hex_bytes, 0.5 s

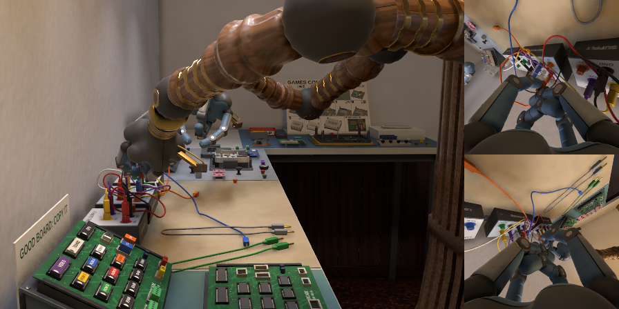R -91 209 1344, -24 65 -72, 2 -74 -67, 0, tips 0 21 145, 20 0 179, 0 -24 103, -19 0 179. L -203 254 1177, -35 64 69, 25 77 -59, 0, tips 0 -20 148, 13 0 176, 0 25 106, -13 0 175. Base. Camera 383, 0 18 98, 100 0 0

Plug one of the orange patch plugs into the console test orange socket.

80180B80B800800800FFF8007EE812800800800800800800800800800800800800800800800FFF800800800800800800800800800800800800800800800
